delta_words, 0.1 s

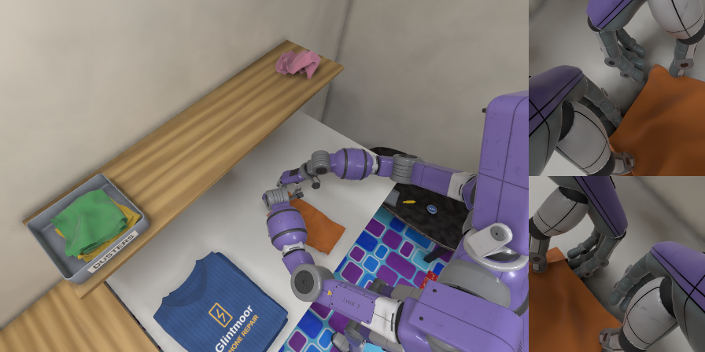R 104 1008 589, 2 99 -11, -97 5 24, 28, tips 15 25 125, 21 68 126, 4 68 125, -13 69 121. L 55 1022 517, 19 97 -17, 37 -23 -90, 28, tips 15 -26 124, 21 -68 125, 4 -68 125, -12 -69 122. Base. Camera 1826, 0 83 56, 100 0 0

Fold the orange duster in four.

R left 1 down 7 near 2 tipaway 2 close 1t500500500i500500500m500500499r500501501 L down 3 near 1 tipaway 5 tipleft 4 open 1t500499501i500500501m500500500r500500500 B500500500
